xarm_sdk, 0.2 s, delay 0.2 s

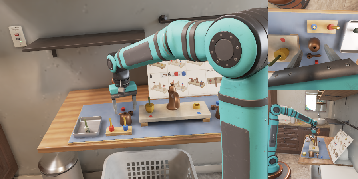R 596 256 842, 0 0 -100, -11 99 0, 74. Camera -289 292 1364, 90 -8 -44, -14 -99 -9
arm.set_servo_cartesian([596.0, 255.7, 842.1, -179.9, 0.0, -173.7])
arm.set_gripper_position(571)

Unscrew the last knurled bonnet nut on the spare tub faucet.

arm.set_servo_cartesian([599.1, 180.6, 906.7, -180.0, 0.0, -212.1])
